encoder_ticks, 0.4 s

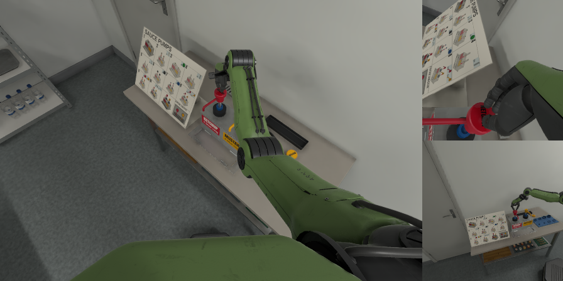R joints 41 -7 62 -67 -7, 695 -67 296, 0 2 -100, 98 19 0, 10, tips 15 34 124, 23 60 125, 6 60 125, -10 40 66. Torso joints 920. Base. Camera 115 -3 878, 50 -2 -87, -4 -100 0
2519,1963,2758,1282,1964,10,15,34,124,23,60,125,6,60,125,-10,40,66,920,0,0,2048

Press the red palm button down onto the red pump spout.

2519,1955,2757,1277,1969,11,15,33,124,23,60,126,6,60,125,-10,40,66,920,0,0,2048
